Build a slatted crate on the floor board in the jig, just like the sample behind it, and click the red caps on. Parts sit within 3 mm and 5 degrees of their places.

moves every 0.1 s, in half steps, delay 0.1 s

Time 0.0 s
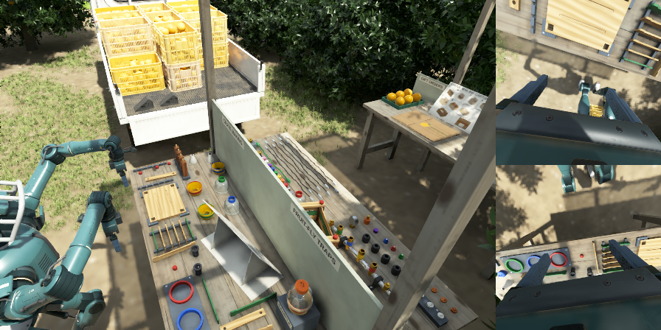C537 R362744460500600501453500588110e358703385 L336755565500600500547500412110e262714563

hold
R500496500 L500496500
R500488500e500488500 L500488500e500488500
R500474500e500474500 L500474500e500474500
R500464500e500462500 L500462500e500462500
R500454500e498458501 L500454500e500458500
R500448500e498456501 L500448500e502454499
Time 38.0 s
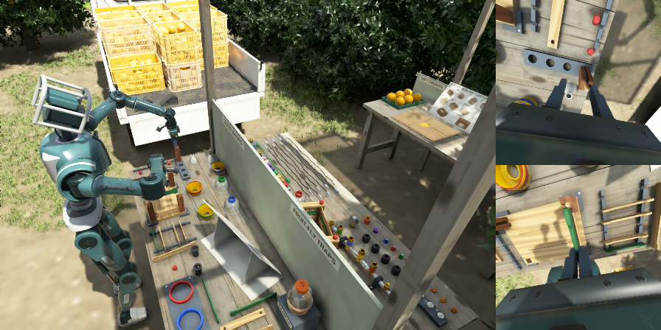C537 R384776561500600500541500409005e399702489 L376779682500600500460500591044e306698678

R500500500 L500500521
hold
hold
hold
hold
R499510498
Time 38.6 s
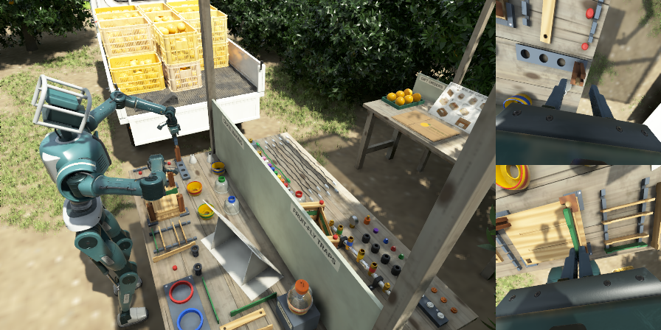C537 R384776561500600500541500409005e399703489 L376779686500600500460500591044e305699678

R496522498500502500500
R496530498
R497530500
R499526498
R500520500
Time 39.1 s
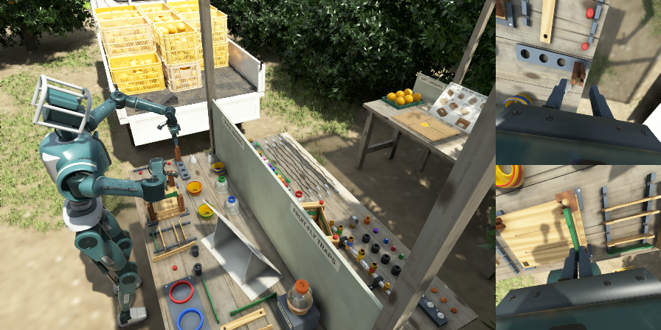C537 R383782561500600500540500408005e399706490 L376779686500600501460500591044e305699678

R500512500
hold
hold
hold
R500514500 L500520500
R500530500 L503538500498500501500e516510494
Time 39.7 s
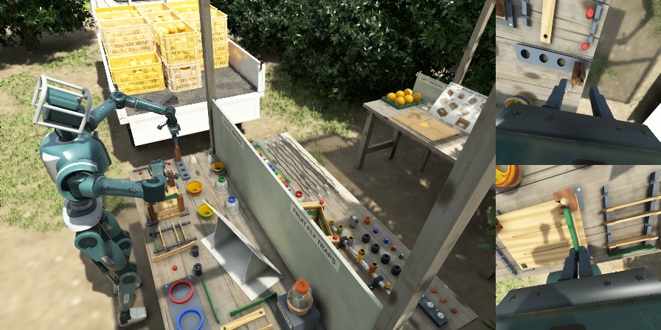C537 R383784560500600500540500408005e399707490 L376779686500600501460500591044e305699678

R500546500 L503552500498498501500e520516493
R500552500 L503554500e515526495
R500552500 L500554500e510530496
R500548500e501520510 L501546502e511522498
R500536500 L500540500
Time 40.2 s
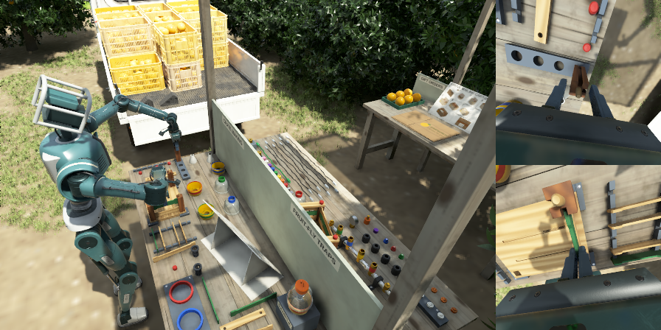C537 R383794561500600500540500408005e399713492 L377790686499600500459500591044e309704677

R500524500 L500534500
R500512500 L497522500
R500504500 L500506500
hold
R500504500500500500517 L501500502500500500460
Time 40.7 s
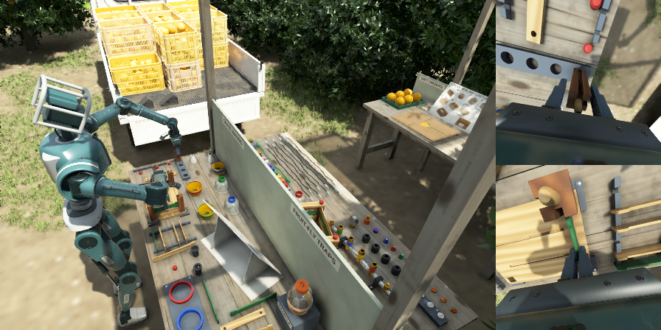C537 R383801561500600500540500408005e399715494 L377798686500600500459500591044e311708676

L501500502500500500460
L500500500500500500460
L499500498500500500465
hold
hold
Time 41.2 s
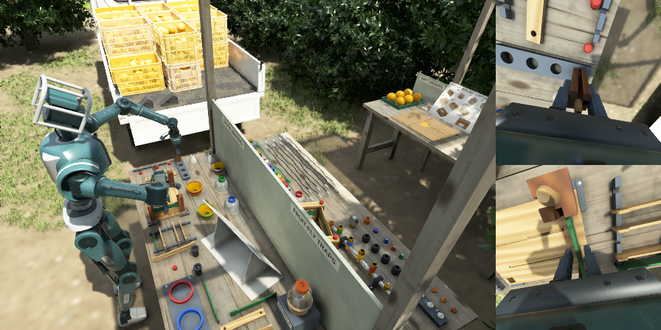C537 R383801561500600500540500408022e399716494 L377798686500600500459500591030e311708676

hold
hold
R500482500 L499480498500502500500
R500462500 L498464494500508500500
R500438500 L490466477500526500500
R502426496500500500504 L482480458500546500500
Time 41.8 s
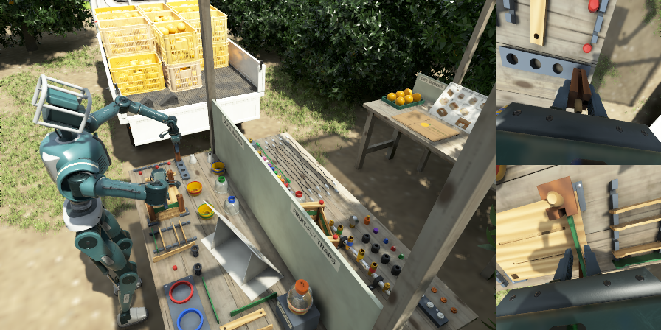C537 R383796561500600500540500408022e399714493 L376793685500600500463500593030e310706676

R507440481 L473490439500568500500
R514468456500498500500 L468494427500582500500
R522500428e484490427 L465496420500590500500
R531520407500496500500e473498407 L463496415500592500500
R534532396500496500500e463504400 L462498416500592500500
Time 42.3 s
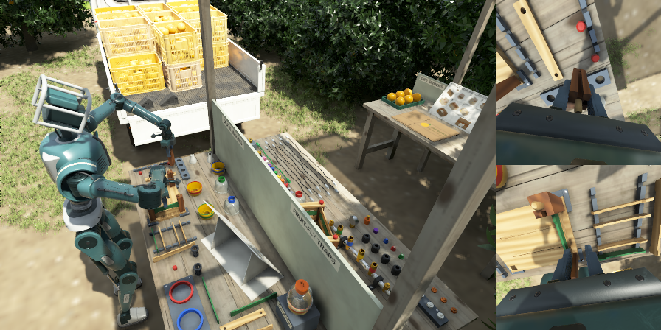C537 R387787549500600500541500409026e397707481 L368791667500600501530499595030e303702679

R533536392500496500500e455508402 L463498418500592500500e497488500
R536536389500496500500e449506404 L463498418498594501500e500498500
R536534389498496501500 L465496417498592501500e497510503
R536534389 L463498418500592500500e504510499
R534534393499496498500 L465498420500592500500
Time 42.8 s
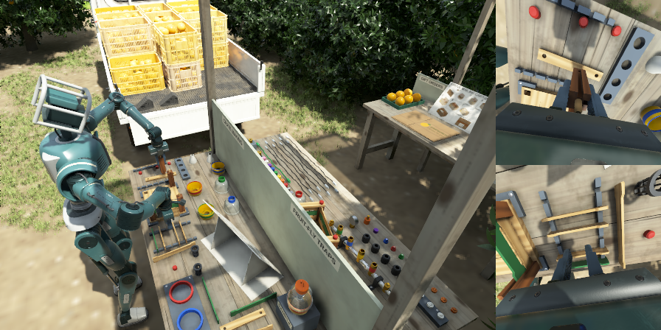C537 R397796521500600500545500410026e385708456 L359791645500600500591500541030e301701680

R531530402 L465498417500592500500
R527524418500496500500 L465498417500592500500
R520518440 L463498418498594501500e537490484
R514512461 L463498418498592501500
R507506481 L465496420500590500500
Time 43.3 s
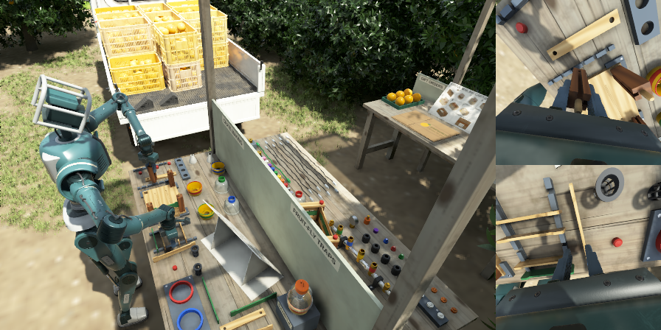C537 R403802500500600500547500412026e373710443 L350790625501600500594500466030e308700677

L464498422501588502500
L471498436500574500500
L478500447500558500500e543492470
L485504465500536500500
L493510482500520500500
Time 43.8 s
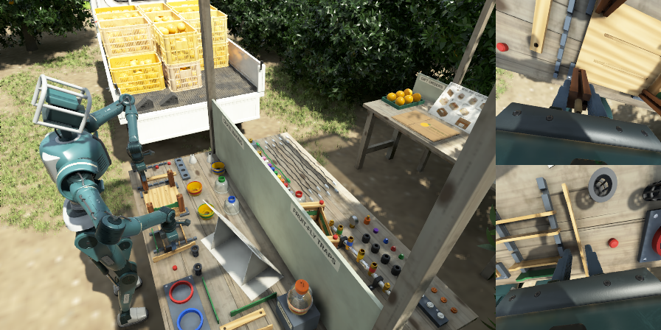C537 R404803498500600500547500412026e371710442 L342790606501600500545500411030e320699670

L496508493498508501500
hold
hold
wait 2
L501508502
L501516502
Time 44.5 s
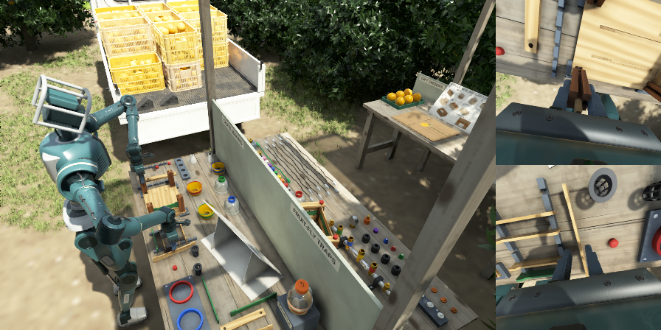C537 R404803498500600500547500412026e371710442 L341791604500600500540500408030e323700668

L503520500
L502518499
L500510500
hold
L500500500
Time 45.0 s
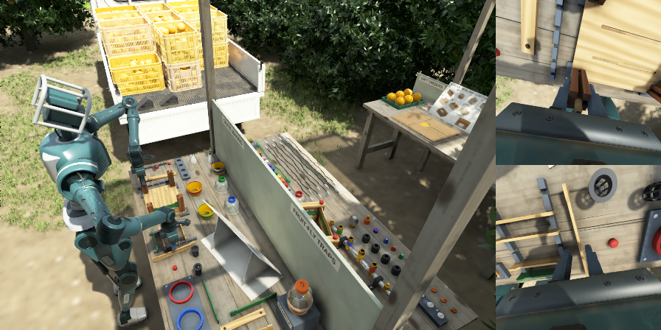C537 R404803498500600500547500412026e371710442 L342795605500600500540500408030e324702667

hold
R500504500
R502516499
R502528499
R500538497 L500506500
R500540497 L500512500
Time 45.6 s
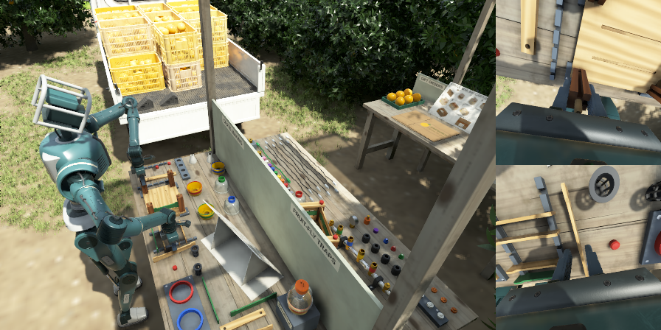C537 R404806498500600500547500412026e373711443 L342795605500600500540500408030e324702668

R500536497 L500514500
R500528500 L500512500
R500516500
hold
hold
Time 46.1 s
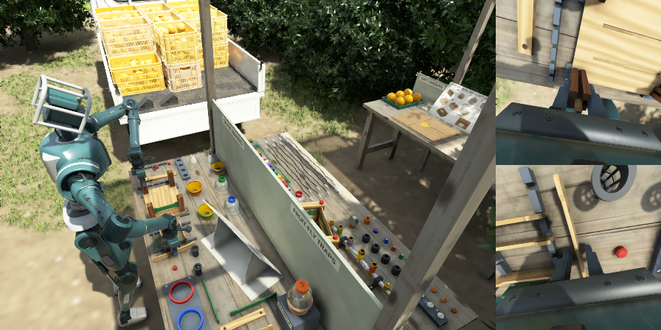C537 R405814498500600500547500412026e376713446 L342798605500600500540500408030e324704667

R500500500500498500474 L500500500502500499510
hold
L500500500500500500500
hold
hold
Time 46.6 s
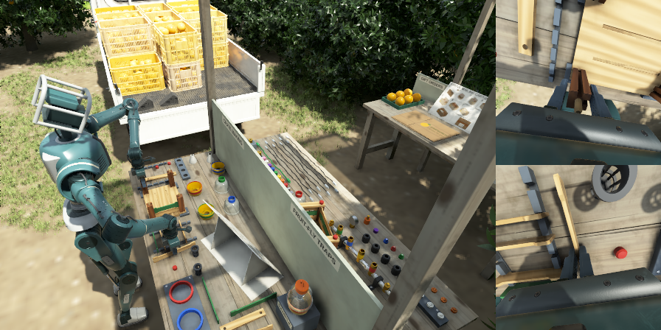C537 R405814497500600500548500412006e376713446 L342798605501600500540500408040e324705667

hold
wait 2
R500482503 L500482500
R497462505500498500500 L500458500
R489440518500492500500 L500428500
R479426531500484500500 L500408506
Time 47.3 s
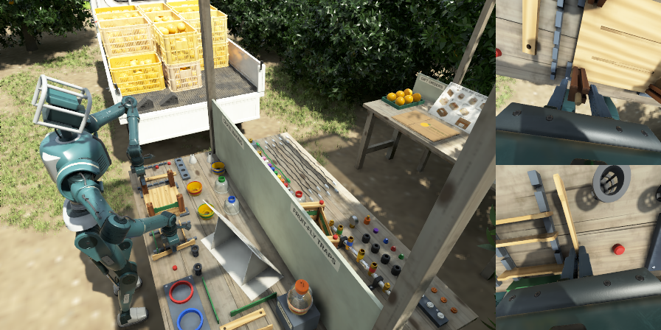C537 R404811498500600500548500412005e374712444 L342794605501600500540500408040e323702668

R473412545500476500500 L503398524500496500500
R468404552500472500500 L505400546501492502500e430434529
R466400556500470500500 L505428575501486502500
R466400559500470500500 L503462601500480500500
R463404564500468500500 L501488621498476501500
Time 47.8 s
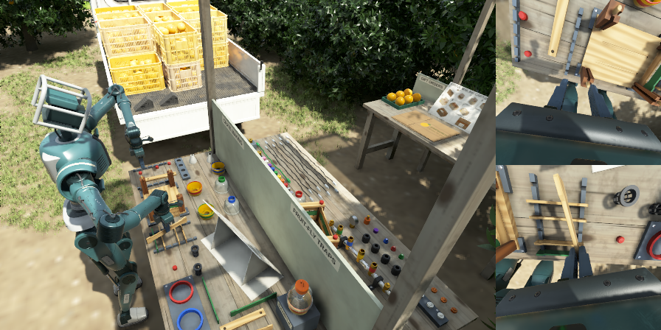C537 R396785511501600500567500426005e372708442 L343769616501600500547500412040e308687674

R460410569498464501500 L502496628498476501500
R453428578498458501500 L501500629501476502500
R446448587501454502500e561464577 L501502626503476500500
R439470598501450502500e569468591 L500502616503478500500
R437486602501446502500e569478613 L500500601500482500500
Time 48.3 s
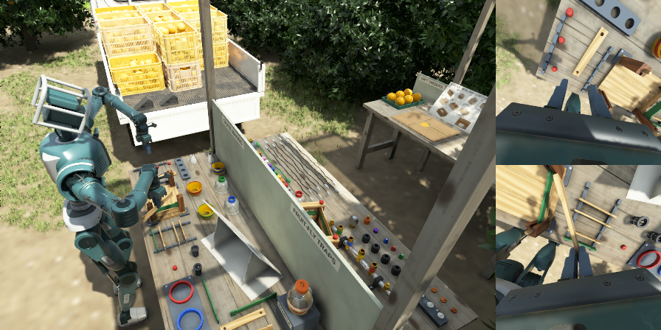C537 R384766531501600500589499455005e383701454 L343768649500600500565500424040e280694683

R436500603501446502500e563486628 L500500574500486500500e469518501
R437508602501446502500 L502502548
R437516602500446500500 L501500523503496500500
R439522601501448502500 L501500507
R442530598501450502500 L500500500
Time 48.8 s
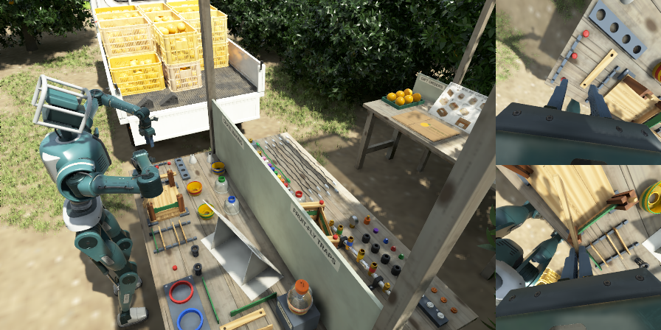C537 R368766555501600499600499498005e398698488 L343768663500600500571500430040e272698683

R444534591501452502500e501518623
R454530575502460499500
R465524557502470499500
R480520535501482502500
R492518518501490502500
